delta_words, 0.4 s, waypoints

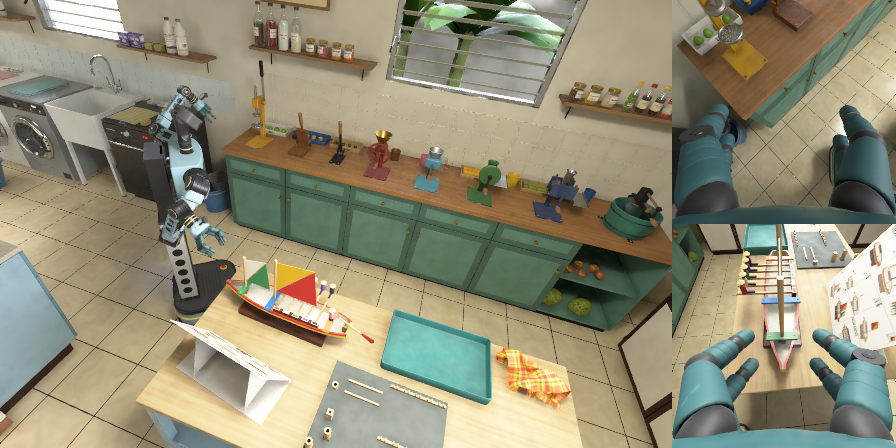R -426 1050 1104, 73 61 -32, -40 -1 -92, 59, tips 19 -38 131, 19 38 131, -19 38 131, -19 -38 131. L -774 963 2297, 53 78 33, 44 7 -89, 112, tips 19 66 131, 19 -66 131, -19 -66 131, -19 66 131. Base. Camera 1358, 5 62 78, 100 -8 0

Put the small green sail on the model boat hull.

done
